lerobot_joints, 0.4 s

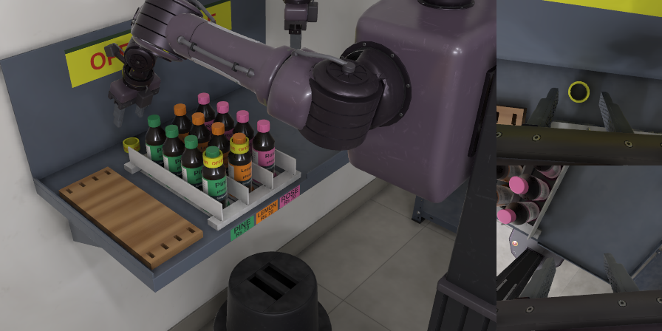R joints 135 31 -120 108 -74 34 -55, 455 -135 247, 0 0 -100, 61 -79 0, 64. L joints 103 13 -128 57 -50 9 -36, 730 150 98, 43 2 -90, 4 -100 0, 54. Torso joints 770. Base. Camera -314 784 743, 59 -58 -56, -71 -70 -2
{"right_j1.pos": 135.3, "right_j2.pos": 30.9, "right_j3.pos": -119.9, "right_j4.pos": 108.4, "right_j5.pos": -74.1, "right_j6.pos": 34.3, "right_j7.pos": -55.3, "right_grip.pos": 58, "left_j1.pos": 102.8, "left_j2.pos": 12.7, "left_j3.pos": -127.7, "left_j4.pos": 57.2, "left_j5.pos": -49.6, "left_j6.pos": 8.7, "left_j7.pos": -35.9, "left_grip.pos": 49, "t1.pos": 769.7, "forward.pos": 0.0, "left.pos": 0.0, "turn_left.pos": 0.0}

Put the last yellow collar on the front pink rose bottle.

{"right_j1.pos": 135.4, "right_j2.pos": 31.0, "right_j3.pos": -119.8, "right_j4.pos": 108.3, "right_j5.pos": -74.2, "right_j6.pos": 34.5, "right_j7.pos": -55.4, "right_grip.pos": 58, "left_j1.pos": 97.3, "left_j2.pos": 12.5, "left_j3.pos": -125.7, "left_j4.pos": 53.0, "left_j5.pos": -46.9, "left_j6.pos": 6.7, "left_j7.pos": -40.9, "left_grip.pos": 49, "t1.pos": 768.5, "forward.pos": 0.1, "left.pos": -0.2, "turn_left.pos": 0.0}
